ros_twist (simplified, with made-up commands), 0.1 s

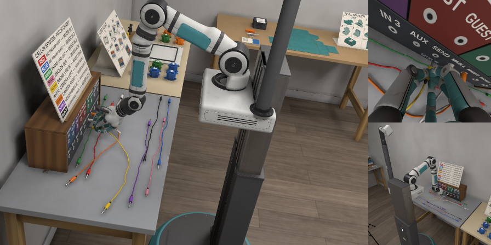R 612 -41 67, 70 -6 -72, -30 -93 -21, 4, tips 0 -8 144, 8 -3 143, 4 6 142, -4 13 145, -10 -8 145. Camera 221 1493 1169, 0 -84 -55, -99 -8 13

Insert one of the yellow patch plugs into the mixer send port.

twist: {linear: {x: 0.024, y: 0.004, z: 0.000}, angular: {x: 0.00, y: 0.00, z: 0.00}}
gripper: {position: 0.014}
thumb: {thumb_x: 0.000, thumb_y: 0.000, thumb_z: 0.000}
index: {index_x: 0.000, index_y: 0.000, index_z: 0.000}
middle: {middle_x: 0.000, middle_y: 0.000, middle_z: 0.000}
ring: {ring_x: 0.000, ring_y: 0.000, ring_z: 0.000}
little: {little_x: 0.000, little_y: 0.000, little_z: 0.000}
